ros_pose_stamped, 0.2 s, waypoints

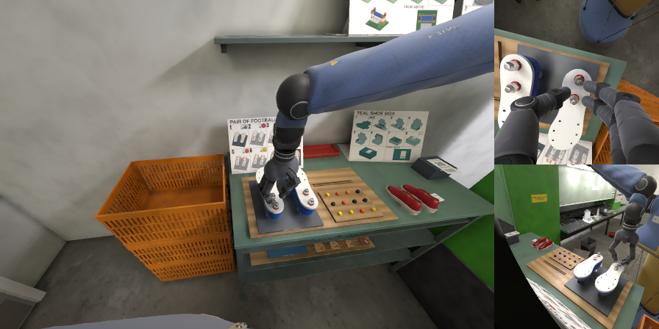R 535 73 174, 0 0 -100, -63 78 0, 20, tips 0 -22 176, 15 21 178, -15 20 178. Base. Camera 136 28 639, 72 29 -64, 37 -93 0
pose: {position: {x: 0.5355, y: 0.0730, z: 0.1736}, orientation: {x: -0.333, y: 0.943, z: 0.001, w: 0.002}}
gripper: {position: 0.0195}
thumb: {thumb_x: 0.0000, thumb_y: -0.0215, thumb_z: 0.1763}
index: {index_x: 0.0152, index_y: 0.0205, index_z: 0.1783}
middle: {middle_x: -0.0152, middle_y: 0.0205, middle_z: 0.1779}
base: {forward: 0.0000, left: 0.0000, turn_left: 0.000}

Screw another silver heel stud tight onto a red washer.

pose: {position: {x: 0.5253, y: 0.0673, z: 0.1737}, orientation: {x: -0.529, y: 0.849, z: -0.002, w: 0.001}}
gripper: {position: 0.0198}
thumb: {thumb_x: 0.0000, thumb_y: -0.0216, thumb_z: 0.1762}
index: {index_x: 0.0152, index_y: 0.0212, index_z: 0.1787}
middle: {middle_x: -0.0152, middle_y: 0.0203, middle_z: 0.1779}
